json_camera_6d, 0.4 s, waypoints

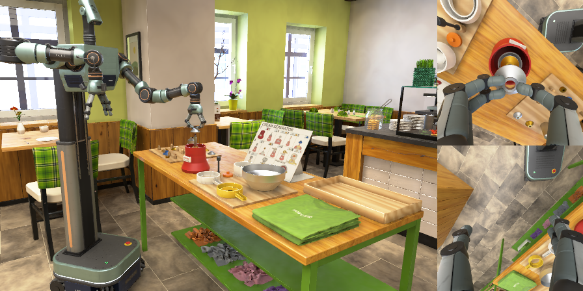R -520 -135 1444, -1 98 21, 29 -20 94, 126, tips 0 -75 146, 12 74 147, -12 74 147. L -135 -95 1931, -1 98 21, -91 -9 40, 16, tips 0 18 130, 12 -15 131, -12 -15 131. Base. Camera 562, 0 -98 -21
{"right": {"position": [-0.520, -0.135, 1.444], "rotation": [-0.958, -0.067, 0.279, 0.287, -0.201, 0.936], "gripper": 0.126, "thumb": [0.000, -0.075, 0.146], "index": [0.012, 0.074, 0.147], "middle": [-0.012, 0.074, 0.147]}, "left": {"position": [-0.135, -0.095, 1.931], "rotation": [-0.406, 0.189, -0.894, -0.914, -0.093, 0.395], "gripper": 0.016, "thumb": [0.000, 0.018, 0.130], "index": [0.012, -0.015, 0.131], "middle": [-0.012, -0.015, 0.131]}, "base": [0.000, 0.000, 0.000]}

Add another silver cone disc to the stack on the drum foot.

{"right": {"position": [-0.520, -0.135, 1.444], "rotation": [-0.958, -0.067, 0.279, 0.287, -0.201, 0.937], "gripper": 0.126, "thumb": [0.000, -0.075, 0.146], "index": [0.012, 0.074, 0.147], "middle": [-0.012, 0.074, 0.147]}, "left": {"position": [-0.134, -0.057, 1.940], "rotation": [-0.406, 0.164, -0.899, -0.913, -0.113, 0.392], "gripper": 0.001, "thumb": [0.000, 0.004, 0.121], "index": [0.012, -0.004, 0.125], "middle": [-0.012, -0.003, 0.125]}, "base": [0.000, 0.000, 0.000]}
